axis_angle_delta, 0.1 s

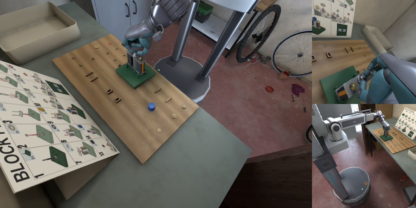R 662 -43 930, 1 1 -100, 30 -95 -1, 0, tips 17 34 104, 18 62 105, 7 33 78, -8 29 71, -16 30 61. Base. Camera 1009 247 1325, -46 -21 -86, -57 81 11

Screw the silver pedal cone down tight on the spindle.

position: 0.1 0.0 0.0; rotation: -0.19 0.20 -0.96 3.5; thumb: 0.0 -0.1 0.0; index: 0.0 0.1 0.0; middle: 0.0 0.0 0.1; ring: 0.0 0.0 0.0; little: 0.0 0.0 0.0
base: 0.0 0.0 0.0
